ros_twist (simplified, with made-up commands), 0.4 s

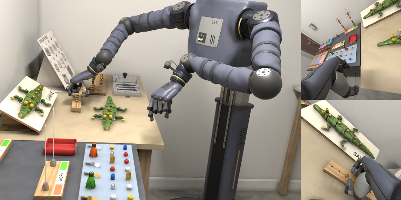R 516 -384 41, 3 -2 -100, 89 -44 4, 12, tips 17 28 106, 17 66 107, 6 44 74, -10 40 66, -21 39 59. L 420 100 103, 0 0 -100, -100 0 0, 34, tips 15 -13 124, 15 -80 125, 6 -43 74, -10 -41 66, -21 -39 60. Base. Camera 1177 1020 527, -58 -76 -29, -81 59 9

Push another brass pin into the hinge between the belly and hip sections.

right_twist: {linear: {x: 0.015, y: 0.000, z: -0.053}, angular: {x: 0.00, y: 0.00, z: 0.00}}
right_gripper: {position: 0.012}
right_thumb: {thumb_x: 0.000, thumb_y: 0.000, thumb_z: 0.000}
right_index: {index_x: 0.000, index_y: 0.000, index_z: 0.000}
right_middle: {middle_x: 0.000, middle_y: 0.000, middle_z: 0.000}
right_ring: {ring_x: 0.000, ring_y: 0.000, ring_z: 0.000}
right_little: {little_x: 0.000, little_y: 0.000, little_z: 0.000}
left_twist: {linear: {x: 0.000, y: 0.000, z: 0.000}, angular: {x: 0.00, y: 0.00, z: 0.00}}
left_gripper: {position: 0.034}
left_thumb: {thumb_x: 0.000, thumb_y: 0.000, thumb_z: 0.000}
left_index: {index_x: 0.000, index_y: 0.000, index_z: 0.000}
left_middle: {middle_x: 0.000, middle_y: 0.000, middle_z: 0.000}
left_ring: {ring_x: 0.000, ring_y: 0.000, ring_z: 0.000}
left_little: {little_x: 0.000, little_y: 0.000, little_z: 0.000}
cmd_vel: {linear: {x: 0.000, y: 0.000}, angular: {z: 0.000}}
